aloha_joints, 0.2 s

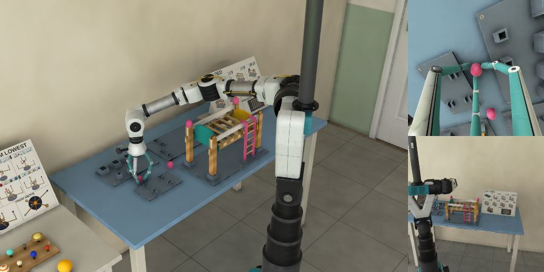R joints 80 23 -102 48 -87 70 -72, 678 -154 8, 0 0 -100, 13 -99 0, 29, tips 0 -21 200, 19 11 199, -18 10 200. Torso joints 377. Base. Camera -35 1464 1296, 21 -83 -52, -97 -25 0
[1.395, 0.409, -1.782, 0.842, -1.523, 1.226, -1.257, 0.17, 0.000, -0.021, 0.200, 0.019, 0.011, 0.199, -0.018, 0.010, 0.200, 0.377, 0.000, 0.000, 0.000]

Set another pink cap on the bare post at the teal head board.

[1.396, 0.410, -1.782, 0.843, -1.523, 1.226, -1.256, 0.11, 0.000, -0.018, 0.200, 0.017, 0.010, 0.199, -0.015, 0.009, 0.200, 0.377, 0.000, 0.000, 0.000]
